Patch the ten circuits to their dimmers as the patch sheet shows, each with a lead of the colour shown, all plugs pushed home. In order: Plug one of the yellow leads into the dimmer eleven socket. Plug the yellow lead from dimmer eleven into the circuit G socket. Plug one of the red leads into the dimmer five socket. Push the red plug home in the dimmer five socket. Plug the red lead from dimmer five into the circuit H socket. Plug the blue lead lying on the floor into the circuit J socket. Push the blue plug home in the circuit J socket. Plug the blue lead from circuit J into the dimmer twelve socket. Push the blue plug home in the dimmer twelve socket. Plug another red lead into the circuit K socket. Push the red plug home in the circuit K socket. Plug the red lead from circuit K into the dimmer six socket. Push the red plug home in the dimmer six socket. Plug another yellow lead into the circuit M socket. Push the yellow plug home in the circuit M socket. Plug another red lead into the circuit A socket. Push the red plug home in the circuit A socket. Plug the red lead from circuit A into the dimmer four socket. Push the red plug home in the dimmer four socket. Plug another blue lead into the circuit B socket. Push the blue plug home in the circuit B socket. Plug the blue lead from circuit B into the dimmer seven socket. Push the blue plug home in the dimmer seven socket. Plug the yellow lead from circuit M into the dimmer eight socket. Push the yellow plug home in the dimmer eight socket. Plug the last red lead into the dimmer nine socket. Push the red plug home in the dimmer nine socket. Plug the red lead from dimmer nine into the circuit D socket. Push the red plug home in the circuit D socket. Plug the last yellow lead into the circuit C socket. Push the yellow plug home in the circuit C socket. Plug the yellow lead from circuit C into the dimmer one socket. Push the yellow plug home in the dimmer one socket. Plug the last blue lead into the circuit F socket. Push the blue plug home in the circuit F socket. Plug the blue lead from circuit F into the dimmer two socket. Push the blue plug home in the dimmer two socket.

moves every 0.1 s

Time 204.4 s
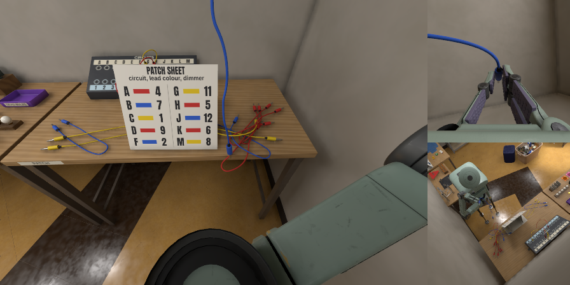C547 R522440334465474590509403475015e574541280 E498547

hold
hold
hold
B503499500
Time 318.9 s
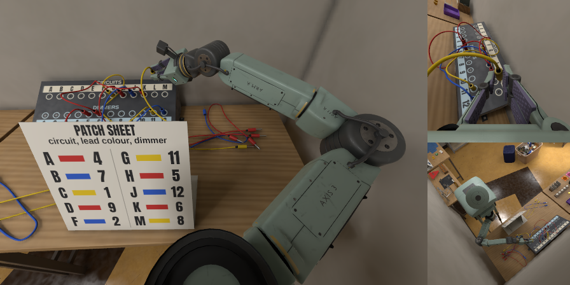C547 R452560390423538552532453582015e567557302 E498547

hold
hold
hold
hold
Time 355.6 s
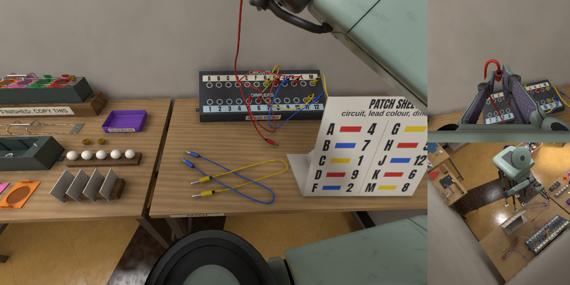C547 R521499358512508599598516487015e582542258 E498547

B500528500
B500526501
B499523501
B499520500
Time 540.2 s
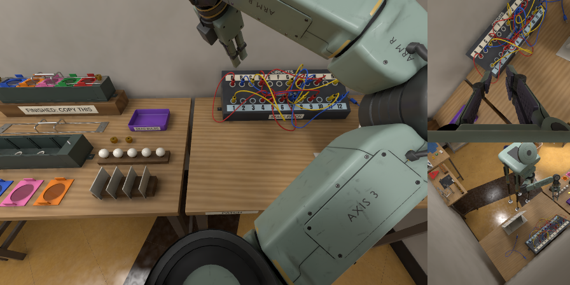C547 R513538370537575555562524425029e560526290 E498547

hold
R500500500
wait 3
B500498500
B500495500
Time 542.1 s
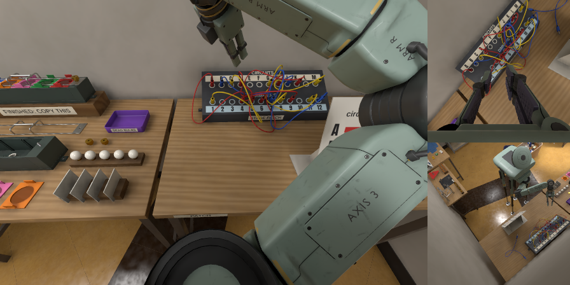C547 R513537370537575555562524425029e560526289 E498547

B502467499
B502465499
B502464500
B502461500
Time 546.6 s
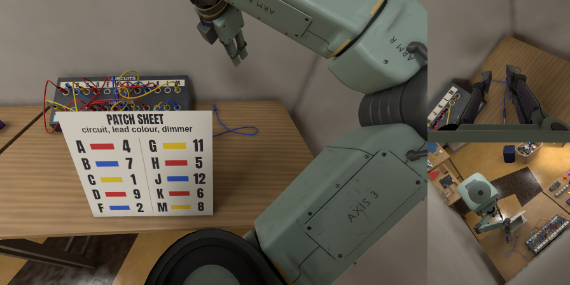C547 R513537370537575555562524425029e560526289 E498547

R501504499499500501500
R502509499497500503500
R503517498493499506500
R504525497490499508500
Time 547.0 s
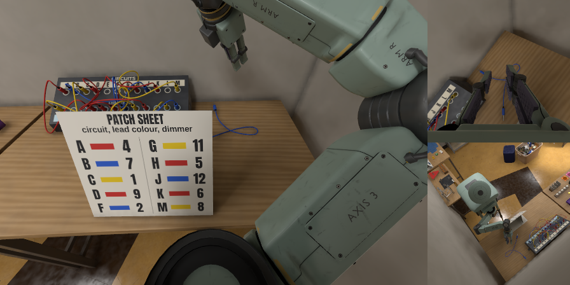C547 R514540370535577553561524425029e562528290 E498547

R505534496487499510500
R505539496484499512500
R504544495482499512500
R501547495482500511500e507517504
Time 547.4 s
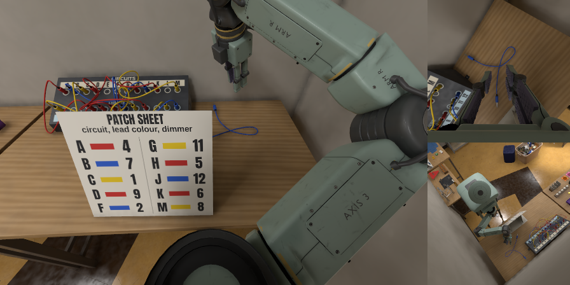C547 R516558368518593532559516421029e566539293 E498547

R496548495482501510500e503513506
R490547495481501509500
R481544496481501508500e491513521
R473538498481502507500e485505522
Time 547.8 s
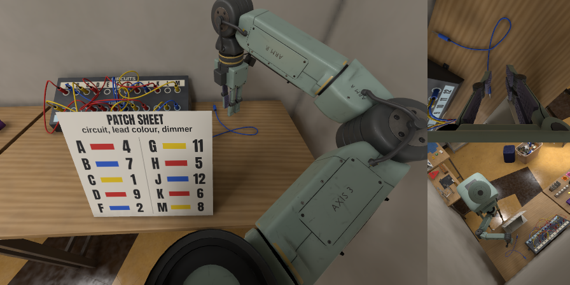C547 R511579366504600504556501417029e566545298 E498547

R466530498480501509500e481510528
R463522499481499511500e479511529
R464519501482498512500e479508525
R466517501485498511500
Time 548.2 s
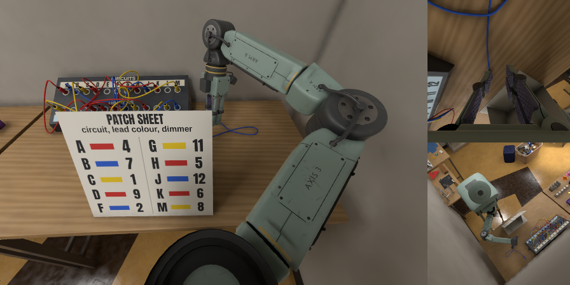C547 R498589365491597478557487419029e557548310 E498547

R473518501490498508500
R481519501494498505500e491511511
R489516501497499503500e495503505
R496511500e499497500
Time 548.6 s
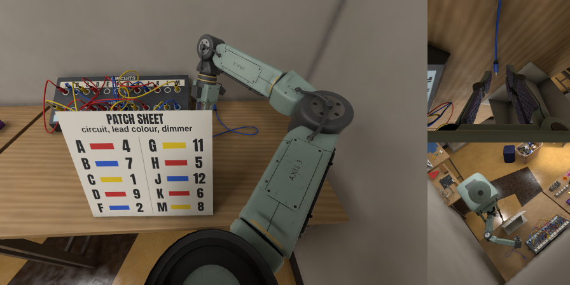C547 R487598366481591464561482423029e552553316 E498547

R499507500e501497498
R500504500
hold
hold
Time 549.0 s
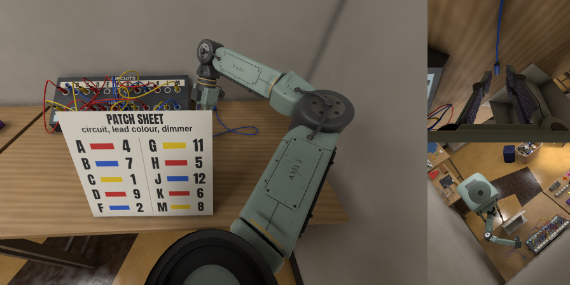C547 R487600366481591464561482423029e552552316 E498547

hold
R498503498497501502500
R497506497493502503500
R497507497489503505500
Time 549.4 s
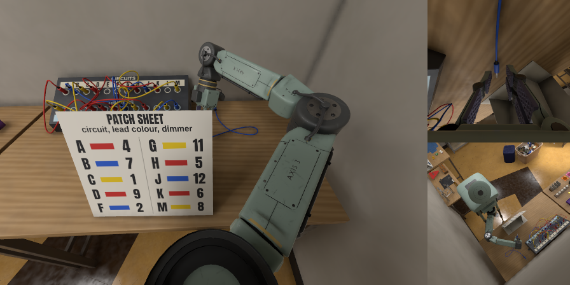C547 R486602365477588458560479423029e552554317 E498547

R496507497487503506500
R496508497487503506500
R497509496487503506500
R497510496487503506500
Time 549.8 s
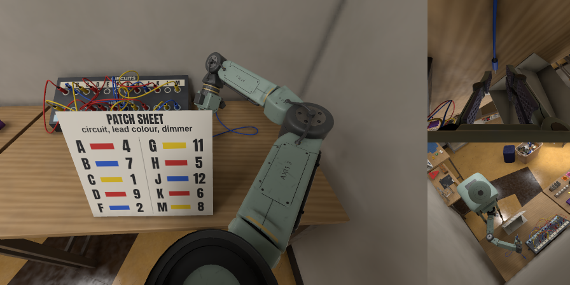C547 R484605364467575443559470425029e550562320 E498547

R496513496488503505500
R496518497493502503500
R496521497
R497517497
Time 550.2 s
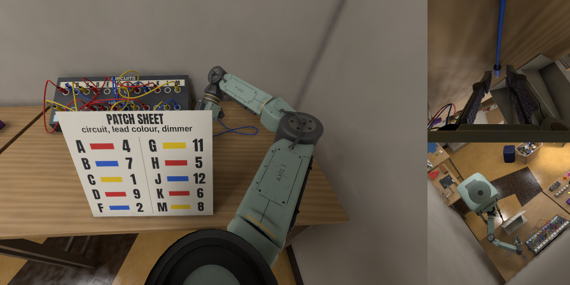C547 R482613362462568437559465427029e550570322 E498547

R498510498
R500505499
R500503500
hold
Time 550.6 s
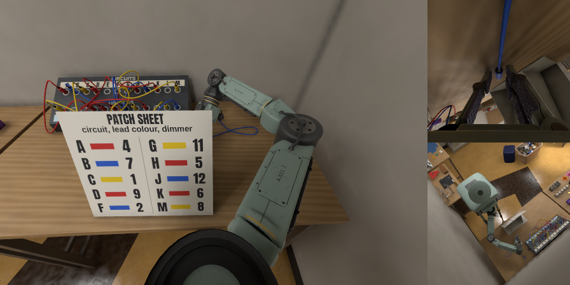C547 R482614362462568438559466427028e550571322 E498547

R500503500499500499472
hold
hold
hold
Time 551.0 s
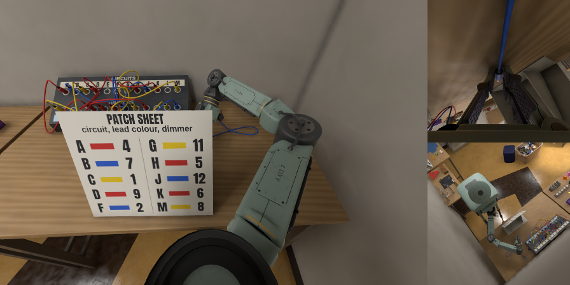C547 R482615362462568437559465427016e549571322 E498547

hold
hold
hold
hold
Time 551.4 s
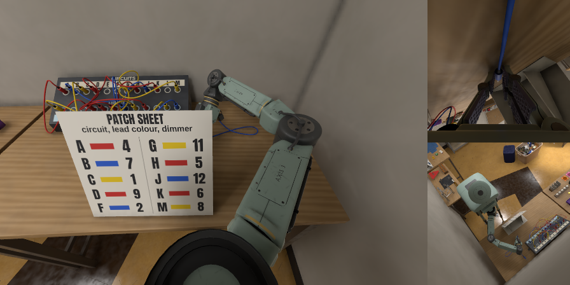C547 R482615362462568437559465427015e549571322 E498547

hold
hold
R501496500501501501500
R503491501503503502500
R505481502505504504500
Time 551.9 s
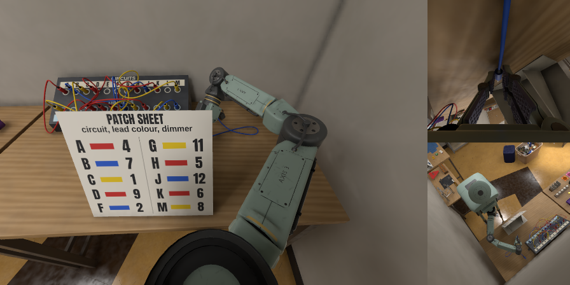C547 R483612362459569440557468424015e551570321 E498547

R506472502508504504500
R510464503513501501500
R513460504517498497500
R513460504521497493500
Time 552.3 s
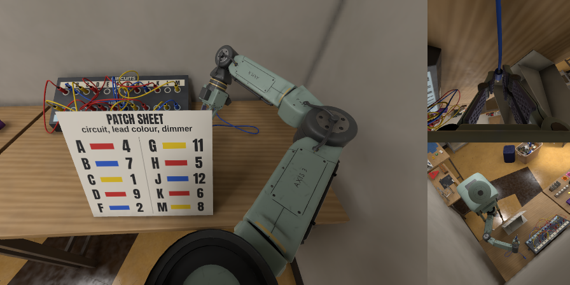C547 R487597364460581457557485419015e557560314 E498547

R513463504523496490500
R514465504523495489500
R514466503522496489500
R515465503522496488500
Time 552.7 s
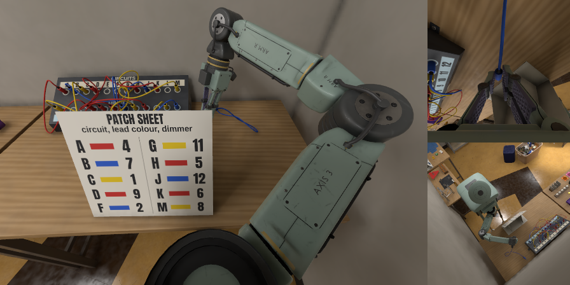C547 R494581365478597487561503421015e560543304 E498547

R515465504522496488500e506479480
R515465504522497489500e508489482
R516464503522497489500e508487480
R515462503522497489500e508491482
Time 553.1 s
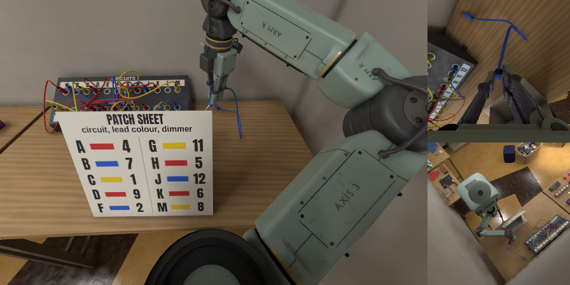C547 R500565367495598519567518428015e563536295 E498547

R515461503522497489500e507492483
R516460503522497489500e507490479
R515459502522497489500e507493482
R514458501522498489500e507500487
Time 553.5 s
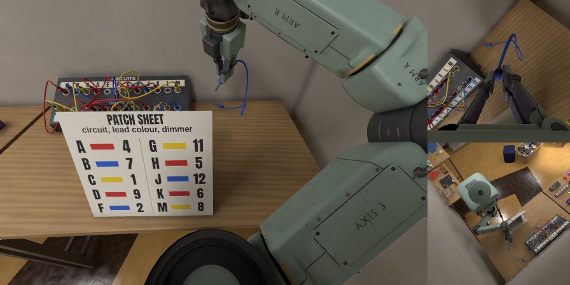C547 R506549367508588547573527437015e566532287 E498547

R513460500521498488500e507498485
R513460500522498487500
R511459499522498487500
R509458498521498487500e505502492
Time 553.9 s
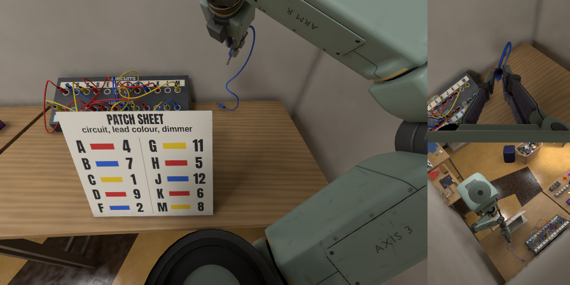C547 R512529367522562576582531451015e569530279 E498547

R508457498521499488500e504505497
R506457497519501491500e501496492
R504456495516503493500e498494496
R501464494511504494500e493495507
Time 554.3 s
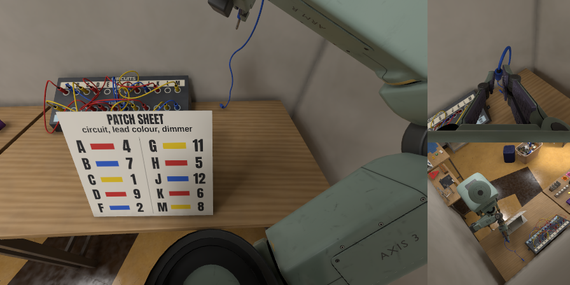C547 R515510365531537588585531457015e569529278 E498547

R500472496507506495500e491491507
R499481497504505496500e491489505
R499487497503504497500e493493506
R500494499501503498500e496499508
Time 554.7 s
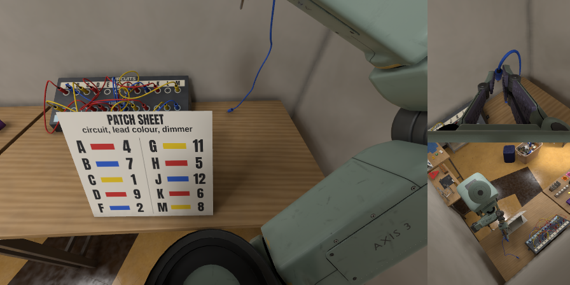C547 R514502364538530587584529453015e566526281 E498547

R500498501e497503508
Re499503505
R500500500501500500500
hold
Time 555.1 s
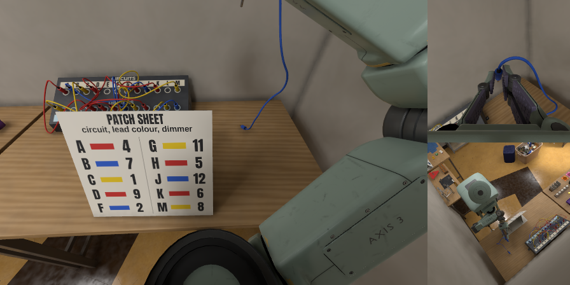C547 R514502364539529587583529453015e565527283 E498547

hold
R500500500
hold
hold
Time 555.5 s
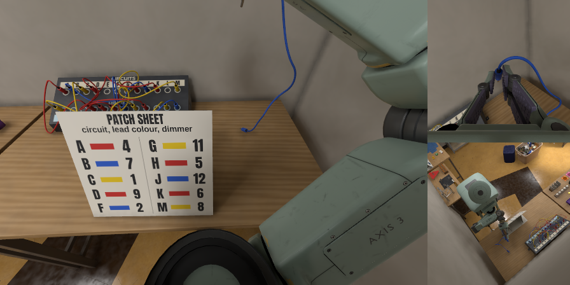C547 R514502364539529587583529453015e565527283 E498547

hold
hold
hold
hold
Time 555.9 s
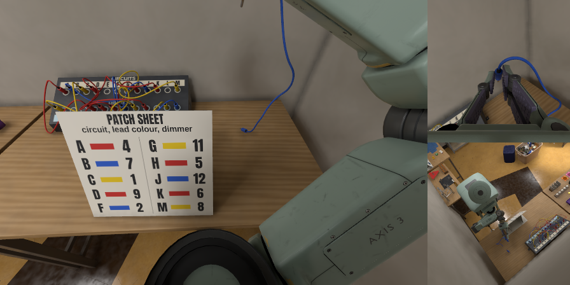C547 R514502364539529587583529453015e565527283 E498547

hold
hold
hold
B500502500
